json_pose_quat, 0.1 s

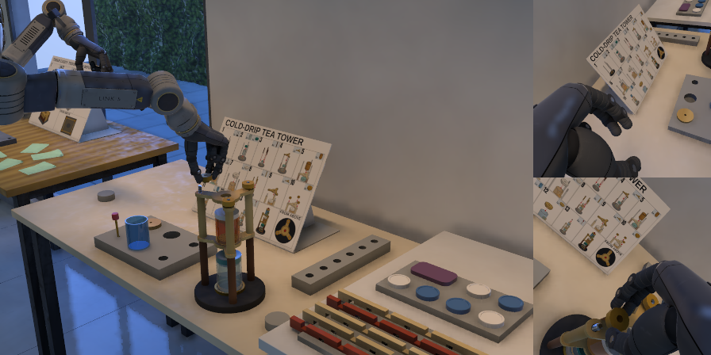R 441 -489 288, 0 0 -100, 97 24 0, 20, tips 15 31 124, 24 65 125, 7 66 125, -10 43 56, -22 42 51. L 463 157 396, -24 -35 -91, -82 58 0, 32, tips 15 -24 124, 24 -70 125, 6 -70 125, -10 -40 66, -21 -39 60. Base. Camera -240 -1643 772, 56 76 -35, 80 -60 -2
{"right": {"position": [0.441, -0.489, 0.288], "rotation": [0.000, 0.617, 0.787, 0.001], "gripper": 0.020, "thumb": [0.015, 0.031, 0.124], "index": [0.024, 0.065, 0.125], "middle": [0.007, 0.066, 0.125], "ring": [-0.010, 0.043, 0.056], "little": [-0.022, 0.042, 0.051]}, "left": {"position": [0.463, 0.157, 0.396], "rotation": [0.193, 0.449, -0.867, 0.100], "gripper": 0.032, "thumb": [0.015, -0.024, 0.124], "index": [0.024, -0.070, 0.125], "middle": [0.006, -0.070, 0.125], "ring": [-0.010, -0.040, 0.066], "little": [-0.021, -0.039, 0.060]}, "base": [0.000, 0.000, 0.000]}

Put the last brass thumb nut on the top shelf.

{"right": {"position": [0.437, -0.486, 0.287], "rotation": [0.003, 0.617, 0.787, 0.004], "gripper": 0.005, "thumb": [0.016, 0.043, 0.121], "index": [0.023, 0.060, 0.124], "middle": [0.006, 0.059, 0.123], "ring": [-0.010, 0.043, 0.055], "little": [-0.021, 0.041, 0.052]}, "left": {"index": [0.024, -0.071, 0.125], "ring": [-0.010, -0.040, 0.065]}}
